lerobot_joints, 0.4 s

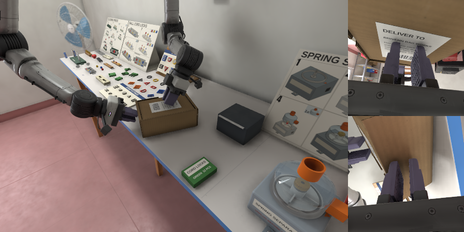R joints -27 26 -26 97 88 -33 -7, 202 -111 62, 32 81 -49, -18 -46 -87, 13. L joints -11 5 -27 104 29 -88 96, 255 23 100, -18 -46 -87, 93 -36 0, 20. Torso joints 588. Base. Camera 749 -318 446, -66 48 -58, 62 79 -5
{"right_j1.pos": -27.2, "right_j2.pos": 25.6, "right_j3.pos": -25.8, "right_j4.pos": 97.4, "right_j5.pos": 87.7, "right_j6.pos": -33.4, "right_j7.pos": -7.1, "right_grip.pos": 14, "left_j1.pos": -11.2, "left_j2.pos": 4.7, "left_j3.pos": -26.7, "left_j4.pos": 103.6, "left_j5.pos": 28.6, "left_j6.pos": -88.4, "left_j7.pos": 95.6, "left_grip.pos": 21, "t1.pos": 588.1, "forward.pos": 0.0, "left.pos": 0.0, "turn_left.pos": 0.0}

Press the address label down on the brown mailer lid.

{"right_j1.pos": -27.1, "right_j2.pos": 25.5, "right_j3.pos": -26.0, "right_j4.pos": 97.4, "right_j5.pos": 87.2, "right_j6.pos": -33.3, "right_j7.pos": -6.4, "right_grip.pos": 14, "left_j1.pos": -12.1, "left_j2.pos": 1.8, "left_j3.pos": -29.4, "left_j4.pos": 102.2, "left_j5.pos": 25.4, "left_j6.pos": -87.1, "left_j7.pos": 97.1, "left_grip.pos": 21, "t1.pos": 587.7, "forward.pos": -0.1, "left.pos": 0.0, "turn_left.pos": 0.0}
